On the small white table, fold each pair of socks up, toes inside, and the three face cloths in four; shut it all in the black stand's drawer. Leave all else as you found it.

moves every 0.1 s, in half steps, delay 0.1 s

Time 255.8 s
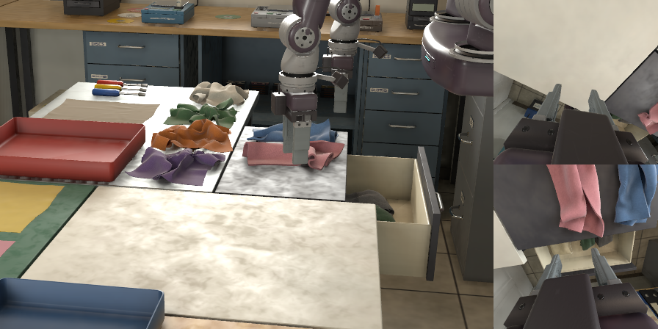C520 R557626700500600500512500599059e565500700 L525622598500600500478500598054e553501604

R502500501501502504500 L481502586500508500500
R501500502501502504500 L475504605500512500500
R499500504501502504497 L474502603499512502500
R500502500501502504497 L477508600502510501500
R501502498501502504500 L480508590502508501500
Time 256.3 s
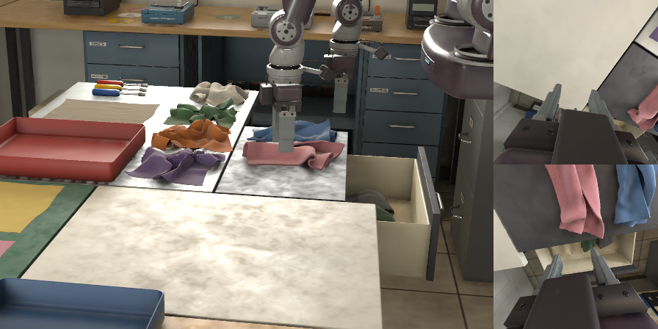C520 R557626700497600500514500599056e566500700 L520624619500600499486501599054e551504617

R501502498 L489504559502506501500
Re496502499 Le511512512
Re496502501 L501498502e520514497
Re496500501 Le523514494
Re494500500 Le522514496
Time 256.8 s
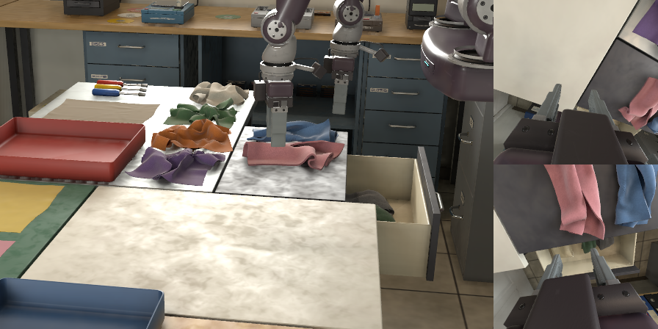C520 R556627700495600500515500599056e565500700 L517625629500600500489500599054e552507625

Re494502500 Le524518497
Re494502498 Le524520497
Re494500498 Le526520497
Re496502499 Le524520497
hold
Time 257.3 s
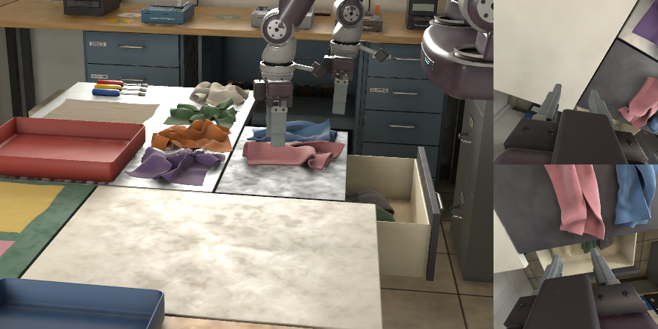C520 R556627700495600500515500599056e564500700 L517625629500600500489500599054e559512624

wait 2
Re536504504
Re540504506
Re544504507
R502500499501500502500 L498500522500502500500
R501502498501502504500 L489506557500506500500
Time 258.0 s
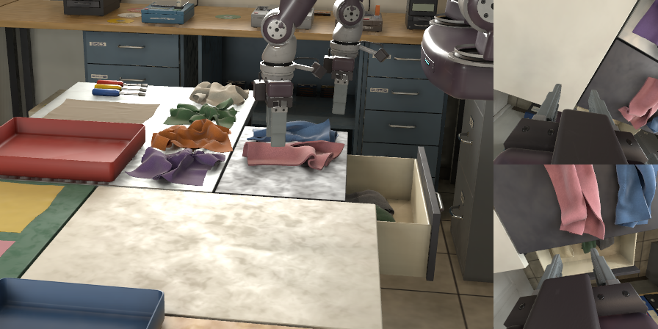C520 R556627700495600500515500599056e564500699 L517625629500600500489500599054e561513624

R498504499500504506500 L483510580500510500500
R496508499500504506500 L481512584499510502500
R495512494502504507500 L483512580501508502500
R495516490502504509500 L484514575502508501500
R494520486502506509500 L485514571502508501500
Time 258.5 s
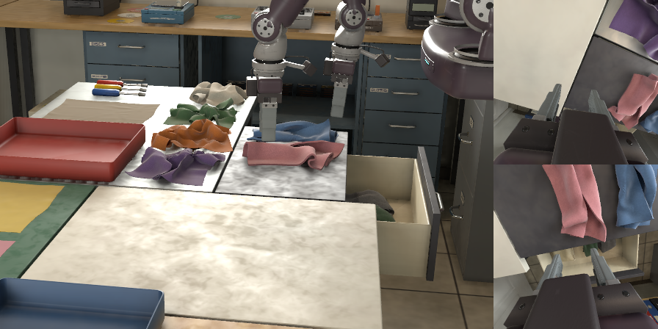C520 R555629699491600502517500598056e563502697 L513628647500600499496501600054e557518634

R492524485502506509500 L488516569502508501500
R488526484503506509500 L489516566502506501500
R489530482503506509500 L490516562501506502500
R489530480501508511500 L492516556501506502500
R487530480501508511500 L493516552502506501500
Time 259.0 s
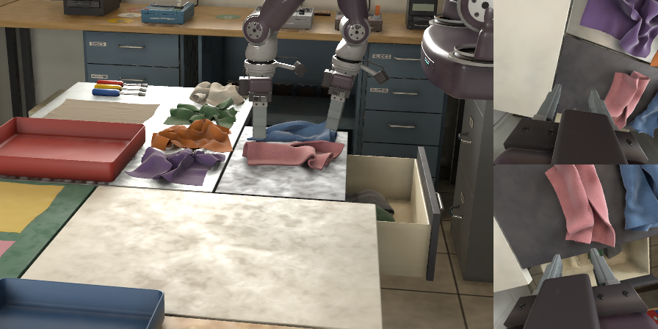C520 R552636695483598505523499597056e559510690 L509632665500600499502501600054e555527644

R487530481501506511500 L494516550502506501500
R489530482502506509500 L495518546
R491528483502506509500 L497520545500504500500
R490526485502506509500 L496522541500506500500
R492522485502504507500e496518486 L497524539501506502500e501548517
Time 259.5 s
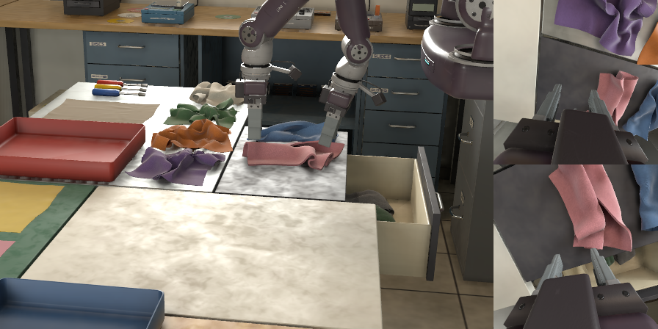C520 R549644690475597508529500596056e557520682 L507637678501600499507501600054e553535652

R493518488503504505500 L499526533501504502500
R497514491501502504500 L501528532502504501500
R502498501500500500500 L500498500500500500500
hold
hold
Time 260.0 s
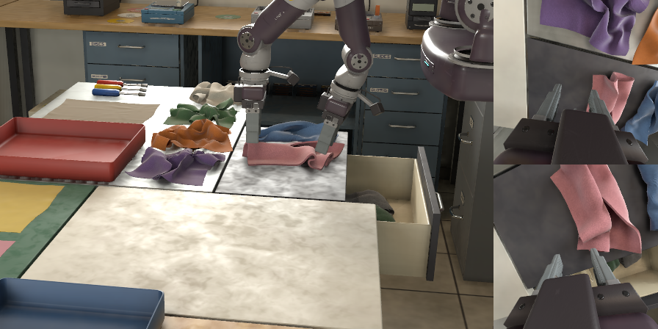C520 R547647688473596509532500595056e557523679 L506641683500600499509501600054e553542654

L502498499
hold
R504498501
R510490522499498496500
R518480545498494491500
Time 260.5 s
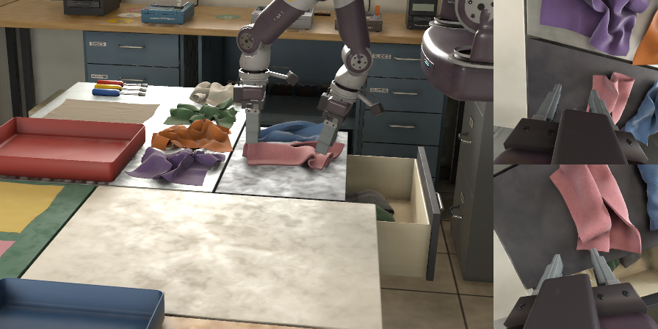C520 R547647689473596509532500595056e557524680 L506641682500600499509501600054e553542654

R522476559497492491500
R522476559497494489500
R522476554497494489500
R517478547497494491500
R517482541498496493500 L502502501
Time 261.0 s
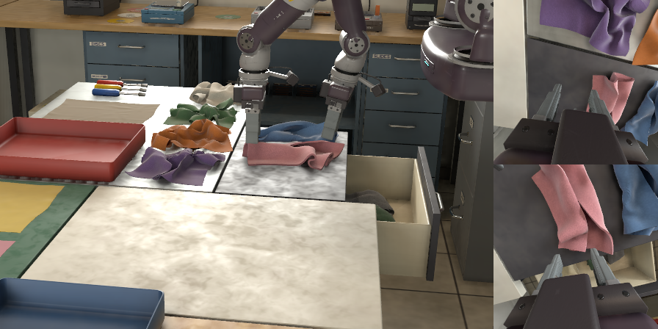C520 R552642702481598505526500597056e555517697 L506641683500600499509501600054e553542654

R513484535500496494500 L503506505
R512488524 L505514510499500502500
R508492517501498496500 L506520514
L506528516498500501500
L506530516
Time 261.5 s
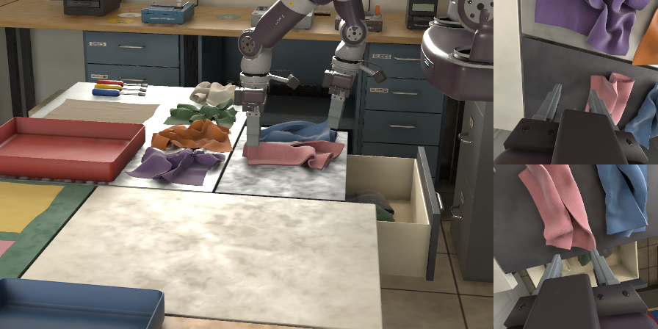C520 R555639710486599503523500597056e556513707 L507644685500600499509501600054e554545656

R501498498500500500500 L506534516498500501500e497532518
L506532516
L507532512
L503528509
L503524503
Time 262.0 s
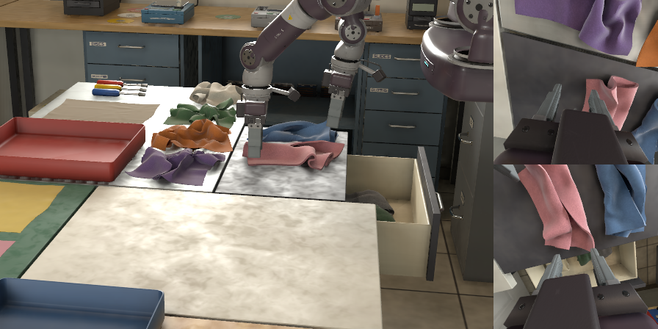C520 R555639711486599503523500597056e556513708 L508653689499600497509503600054e553554659

L502522501
L502520499
L501518498
L501518498
L502518499
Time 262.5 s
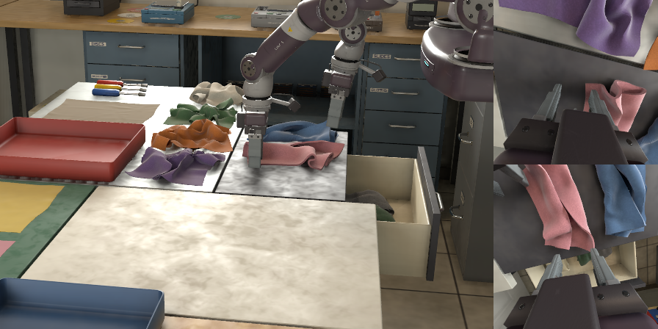C520 R555639711486599503523500597056e556513708 L508660690499600497509503600054e553560660

L502510499
hold
hold
hold
hold
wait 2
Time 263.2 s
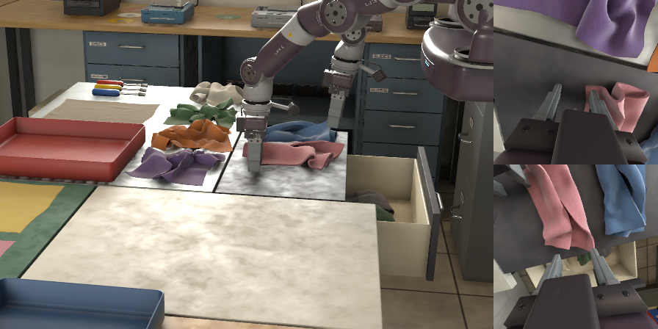C520 R555639711486599503523500597056e556513708 L508662690499600498509502600054e553562660

R500500500
hold
R502498501
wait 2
L502502494
L501502490
L501502484
L500502479
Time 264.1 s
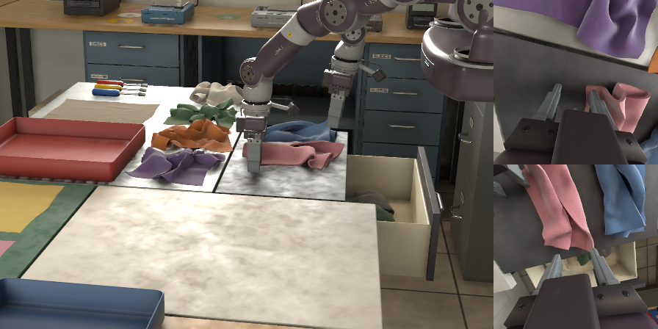C520 R555639711486599503523500597056e556513708 L507662689499600498509502600055e553562659

L496502472
L493502467
L492502462
L492502462
L491502460
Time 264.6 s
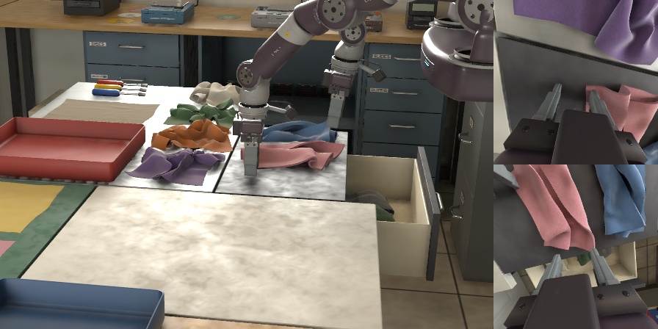C520 R555639711486599503523500597056e556513708 L505662682499600498509502600054e551560656

L492502462
L492502464
L494502469
L497502476
L499502483
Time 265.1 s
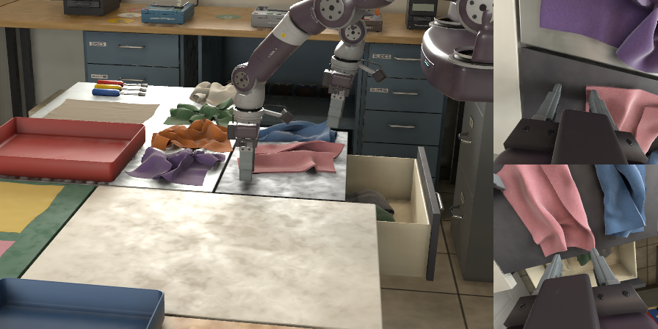C520 R555639711486599503523500597056e556513708 L503662674499600498509502600055e549558652

L501502490
hold
L503494497
L502486499500502500500
L501478502502506499500
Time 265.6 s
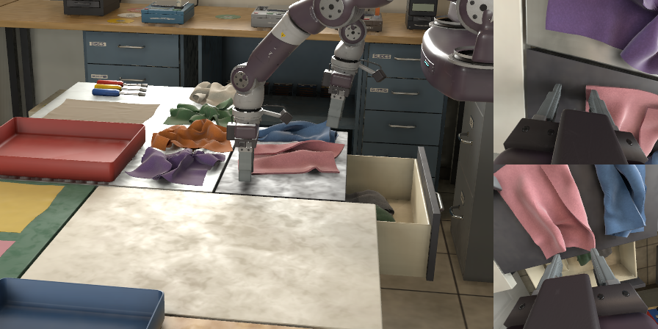C520 R555639711486599503523500597056e556513708 L502661673499600498509502600054e549557651

L501472504504506499500
L503476509
L504482516
L503486524
L504490530
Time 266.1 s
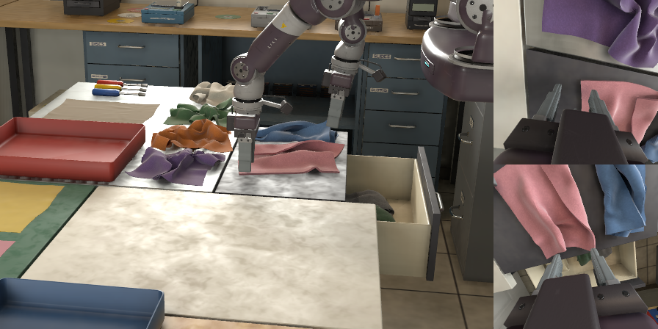C520 R555639711486599503523500597056e556513708 L502656676499600500512500599054e549553651

L504494522
hold
hold
hold
hold
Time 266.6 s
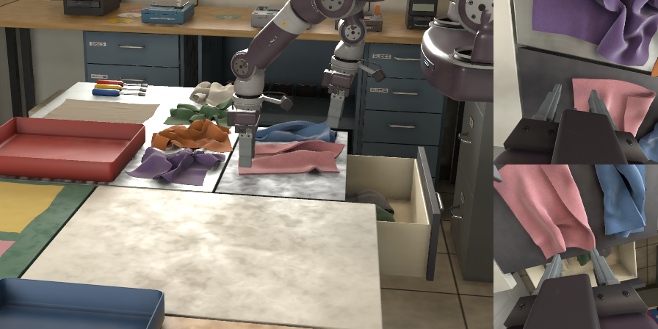C520 R555639711486599503523500597056e556513708 L503655680500600500512500599054e550553653

hold
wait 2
R501506488501496498500 L503506505502488501500
R500514477501490498500 L502512509504476501500
R500518471501488498500 L499514510504474499500
R500518471501488496500 L499510510504476499500
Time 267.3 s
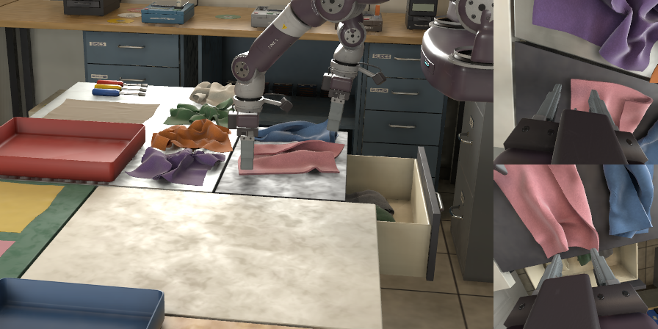C520 R555641708487599503518499598056e555514706 L503657681499600501501499600054e550555654

R500518471501488496500 L500510508502482501500
R502518471501488496500 L501512504502488501500
R502518471499488498500 L501512502
R502518473499488498500 L502512501
R500516473501488496500 L502510499
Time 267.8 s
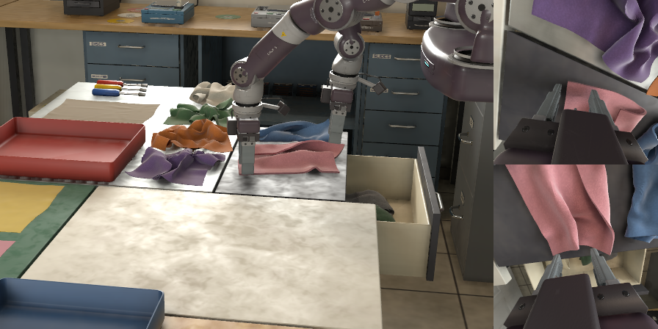C520 R555646701490599502507498600056e554519698 L502661683500600503490497599054e550559654

R502516473501488496500 L502510499
R502518471501486498500 L501508498
R502518471501488498500 L502506499
R500518473499488496500
R499516475499488496500
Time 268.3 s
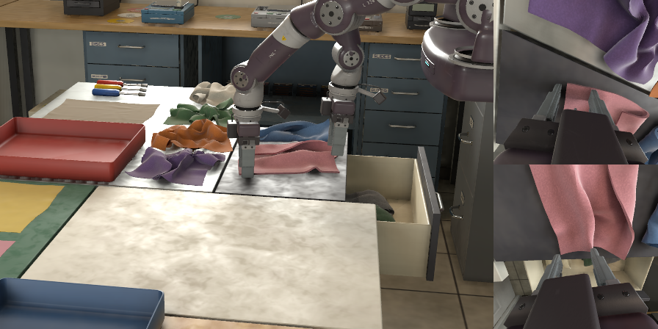C520 R555651693493600503496497600056e553524690 L502662683499600503490496599054e550561654

R498510485
hold
hold
R502498501
R500500500
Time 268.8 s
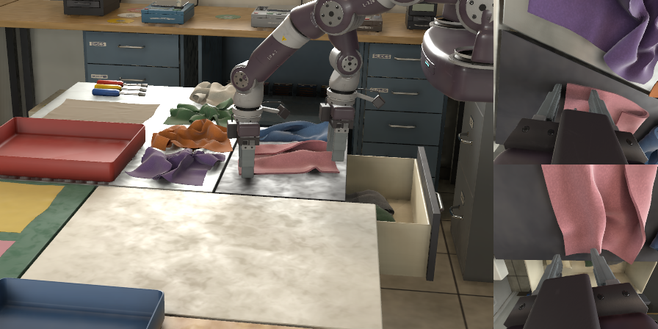C520 R554653691494600502492497600056e553526687 L502662683499600504490496599054e550561654

R497508497500498500500
R493516494
R493518494500498500500
R493518496
R497518497
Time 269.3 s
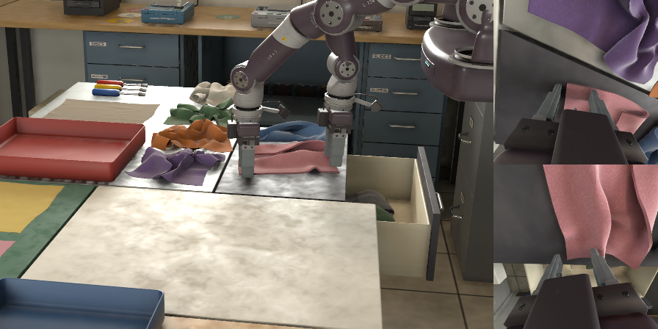C520 R553656690494600502490497600056e553529687 L502662683499600504490496599054e550561654

R499516498
R498514499500498500500
R500516500
R500514500
R500510500
